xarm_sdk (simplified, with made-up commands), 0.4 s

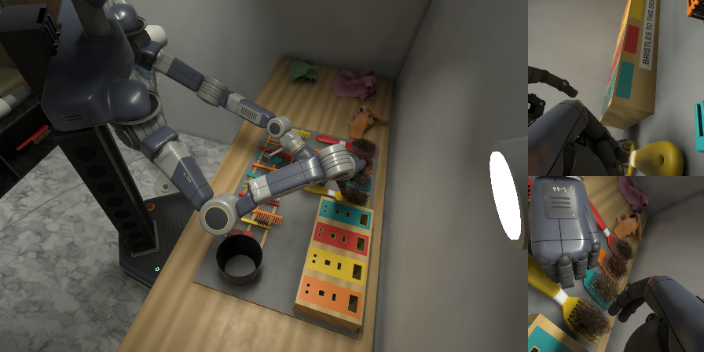R 607 -421 148, 28 -22 -94, 61 79 0, 46, tips 15 16 124, 24 77 125, 6 78 125, -10 40 66, -21 39 60. L 587 -332 58, 59 -33 -74, 9 94 -34, 0, tips 21 -44 80, 17 -48 124, 6 -44 74, -10 -40 66, -22 -38 60. Base. Camera 178 -849 850, 23 59 -78, 95 -31 4
right.set_servo_cartesian([607.0, -421.4, 147.5, -179.8, 20.7, 142.6])
right.set_gripper_position(407)
right.move_thumb(14.9, 16.4, 124.2)
right.move_index(23.7, 77.2, 125.2)
right.move_middle(6.0, 77.6, 125.2)
right.move_ring(-9.6, 39.8, 66.5)
right.move_little(-20.7, 39.1, 59.6)
left.set_servo_cartesian([587.0, -332.2, 57.5, -155.1, 35.5, -170.4])
left.set_gripper_position(0)
left.move_thumb(21.3, -43.8, 80.3)
left.move_index(17.2, -47.7, 124.5)
left.move_middle(6.1, -43.9, 74.1)
left.move_ring(-9.8, -40.0, 65.9)
left.move_little(-22.2, -38.4, 60.1)
base.move(0.0, 0.0, 0.0)

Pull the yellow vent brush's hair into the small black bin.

right.set_servo_cartesian([667.6, -397.4, 105.8, -179.9, 22.2, 143.8])
right.set_gripper_position(405)
right.move_thumb(14.8, 16.7, 124.2)
right.move_index(23.7, 76.7, 125.3)
right.move_middle(6.0, 77.1, 125.3)
right.move_ring(-9.7, 39.7, 66.4)
right.move_little(-21.3, 39.1, 59.7)
left.set_servo_cartesian([586.8, -332.4, 58.2, -155.1, 35.5, -170.4])
left.move_thumb(21.7, -43.7, 80.3)
left.move_index(16.5, -47.9, 124.7)
left.move_ring(-9.8, -40.0, 66.5)
left.move_little(-22.2, -38.5, 60.1)
